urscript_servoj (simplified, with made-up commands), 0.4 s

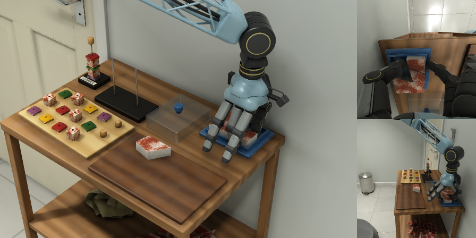R joints -33 101 -62 56 -96 -60 -42, 874 104 45, 1 -1 -100, -95 -30 0, 51, tips 0 -38 176, 30 117 163, 0 36 179, -30 116 163. Torso joints 884. Camera 147 -836 967, 39 70 -60, 87 -49 1
servoj([-0.5797, 1.7686, -1.0797, 0.9857, -1.6812, -1.0433, -0.7311])
rq_move(170)
set_thumb([0.000, -0.038, 0.176])
set_index([0.030, 0.117, 0.163])
set_middle([0.000, 0.036, 0.179])
set_ring([-0.030, 0.116, 0.163])
set_torso([0.884])

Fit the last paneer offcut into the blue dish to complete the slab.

servoj([-0.5865, 1.7589, -1.0793, 1.0029, -1.6811, -1.0460, -0.7392])
rq_move(165)
set_thumb([0.000, -0.041, 0.176])
set_index([0.030, 0.124, 0.157])
set_middle([0.000, 0.039, 0.179])
set_ring([-0.030, 0.124, 0.157])
